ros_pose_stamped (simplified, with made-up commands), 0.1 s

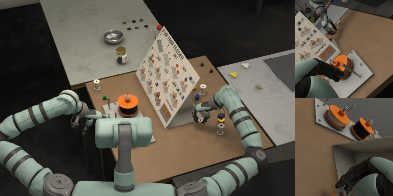R 646 -284 52, 0 0 -100, 36 93 0, 14, tips 12 26 104, 18 52 105, 3 53 105. L 501 140 132, 0 0 -100, -45 89 0, 81, tips 13 11 103, 18 -89 104, 4 -89 106. Base. Camera -699 -111 1428, 73 3 -68, 4 -100 0
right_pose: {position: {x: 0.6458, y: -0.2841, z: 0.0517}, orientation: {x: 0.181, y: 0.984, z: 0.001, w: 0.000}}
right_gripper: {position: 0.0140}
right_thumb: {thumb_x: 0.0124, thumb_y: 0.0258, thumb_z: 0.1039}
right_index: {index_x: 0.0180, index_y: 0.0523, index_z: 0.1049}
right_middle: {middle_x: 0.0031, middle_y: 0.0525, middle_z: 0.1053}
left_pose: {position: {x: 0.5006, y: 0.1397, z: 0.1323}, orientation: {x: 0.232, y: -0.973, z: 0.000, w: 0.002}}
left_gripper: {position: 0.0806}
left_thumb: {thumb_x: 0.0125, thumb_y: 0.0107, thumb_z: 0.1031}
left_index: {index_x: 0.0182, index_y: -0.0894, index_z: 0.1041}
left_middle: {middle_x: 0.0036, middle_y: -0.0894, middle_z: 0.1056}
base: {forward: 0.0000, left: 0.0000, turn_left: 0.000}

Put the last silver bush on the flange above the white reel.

right_pose: {position: {x: 0.6160, y: -0.2631, z: 0.0790}, orientation: {x: 0.181, y: 0.984, z: 0.002, w: -0.001}}
right_gripper: {position: 0.0001}
right_thumb: {thumb_x: 0.0134, thumb_y: 0.0368, thumb_z: 0.1010}
right_index: {index_x: 0.0176, index_y: 0.0457, index_z: 0.1031}
right_middle: {middle_x: 0.0041, middle_y: 0.0475, middle_z: 0.1033}
left_pose: {position: {x: 0.5006, y: 0.1396, z: 0.1323}, orientation: {x: 0.232, y: -0.973, z: 0.000, w: 0.001}}
left_thumb: {thumb_x: 0.0126, thumb_y: 0.0106, thumb_z: 0.1032}
left_index: {index_x: 0.0181, index_y: -0.0886, index_z: 0.1042}
left_middle: {middle_x: 0.0037, middle_y: -0.0896, middle_z: 0.1055}
base: {forward: 0.0001, left: 0.0001, turn_left: 0.000}
